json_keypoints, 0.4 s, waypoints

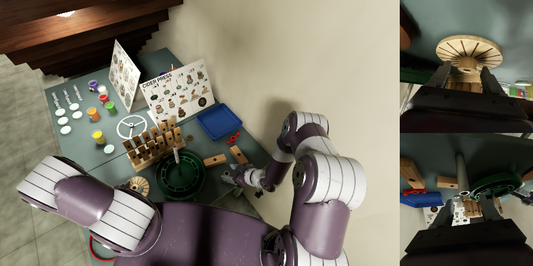R 379 -49 150, 33 62 -71, -88 47 0, 60. L 263 394 32, 67 -16 -72, 22 97 -1, 70. Base. Camera 12 16 974, 56 11 -82, 19 -98 0
{"right": {"points": [339.3, -123.9, 235.5, 414.2, -68.2, 150.1, 343.7, -30.4, 150.4]}, "left": {"points": [182.3, 413.4, 119.0, 272.9, 437.9, 31.7, 252.9, 350.2, 32.7]}, "base": [0.0, 0.0, 0.000]}

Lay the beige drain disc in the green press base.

{"right": {"points": [339.2, -124.1, 235.4, 414.2, -68.4, 150.1, 343.7, -30.6, 150.3]}, "left": {"points": [182.5, 413.6, 115.1, 265.3, 404.5, 28.1, 260.7, 384.6, 28.2]}, "base": [0.1, 0.1, 0.000]}
